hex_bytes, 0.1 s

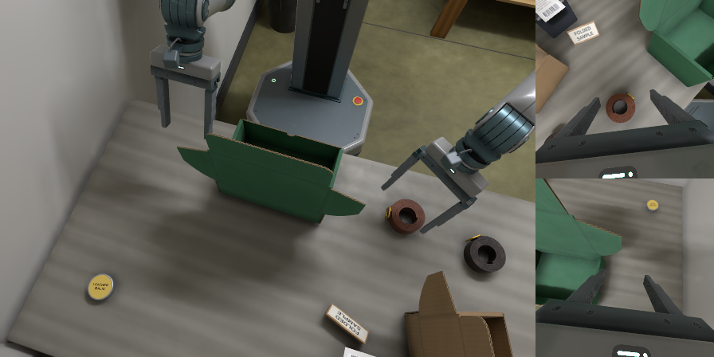R -183 711 418, -14 90 -42, -95 0 30, 90. L 314 800 261, -38 89 -26, -59 -2 81, 116. Base. Camera 1686, 0 92 38, 100 0 0

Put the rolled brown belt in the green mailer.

8008008008008008004CD7EB7F9800800800800182800800800
